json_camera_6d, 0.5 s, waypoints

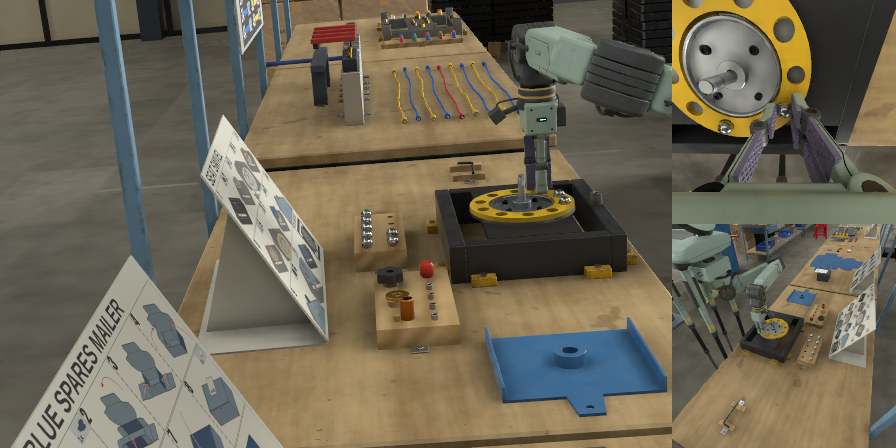R 361 -75 1907, 9 95 29, 1 -29 96, 18. Base. Camera 614, -9 -95 -29
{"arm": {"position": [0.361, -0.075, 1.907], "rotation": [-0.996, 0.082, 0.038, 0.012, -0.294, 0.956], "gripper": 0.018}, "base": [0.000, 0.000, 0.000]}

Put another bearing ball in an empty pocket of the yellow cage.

{"arm": {"position": [0.361, -0.076, 1.907], "rotation": [-0.996, 0.078, 0.040, 0.015, -0.295, 0.955], "gripper": 0.028}, "base": [0.000, 0.000, 0.000]}
